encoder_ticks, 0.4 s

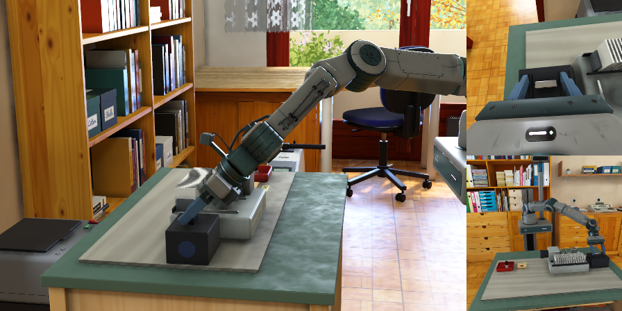R joints -20 76 38 51 -93 51 -91, 779 378 841, 70 -8 -71, -12 -99 0, 66. Torso joints 512. Camera 578 1829 1317, 7 -97 -23, -100 -7 -1
1817,2909,2483,2628,988,2626,1009,66,512

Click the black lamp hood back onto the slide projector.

1815,2914,2481,2623,987,2623,1009,66,512
